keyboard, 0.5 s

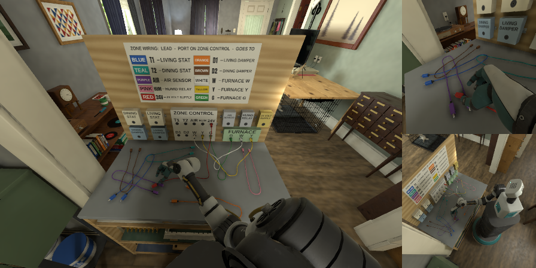R -229 655 423, -61 70 -36, -52 -1 85, 18, tips 15 24 125, 15 69 125, 7 44 74, -10 41 66, -21 39 60. Base. Head -38 39. Camera 1554, 0 63 77, 100 0 0

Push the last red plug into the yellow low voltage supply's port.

> a5 f7 s6 e1 x1
